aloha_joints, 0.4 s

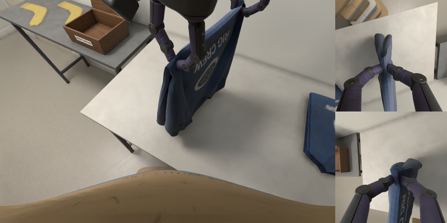R joints 140 22 -110 93 -71 22 -67, 483 -168 388, 45 12 -88, -54 -75 -38, 2, tips 0 0 144, 0 18 144. L joints 156 -13 -103 85 -70 55 58, 298 -8 387, 18 5 -98, 65 74 15, 3, tips 0 -2 143, 0 -21 145. Torso joints 505. Base. Head 0 60. Camera 87 -2 557, 49 0 -87, 0 -100 0
[2.722, -0.234, -1.802, 1.476, -1.222, 0.969, 1.020, 0.02, 0.000, -0.002, 0.143, 0.000, -0.021, 0.145, 2.450, 0.379, -1.913, 1.626, -1.234, 0.387, -1.168, 0.01, 0.000, 0.000, 0.144, 0.000, 0.018, 0.144, 0.505, 0.000, 0.000, 0.000, 0.000, 1.051]

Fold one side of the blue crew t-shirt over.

[2.742, -0.225, -1.818, 1.489, -1.161, 0.884, 0.919, 0.00, 0.000, -0.025, 0.126, 0.000, 0.019, 0.123, 2.508, 0.441, -1.980, 1.665, -1.215, 0.402, -1.065, 0.00, 0.000, 0.026, 0.125, 0.000, -0.020, 0.122, 0.505, 0.000, 0.000, 0.000, 0.000, 1.051]
